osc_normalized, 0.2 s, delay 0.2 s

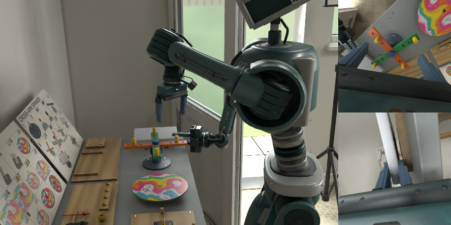R 413 -381 861, 100 -9 0, 0 0 -100, 19. L 378 -140 1049, 7 -5 -100, 58 82 0, 110. Base. Camera 104 1193 1507, 20 -93 -31, -98 -20 -3

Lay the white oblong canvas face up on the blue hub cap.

[-0.012, 0.004, 0.263, 0.005, -0.002, 0.052, 0.99, 0.000, 0.000, 0.000, 0.000, 0.000, 0.000, -1.00, 0.000, 0.000, 0.000]
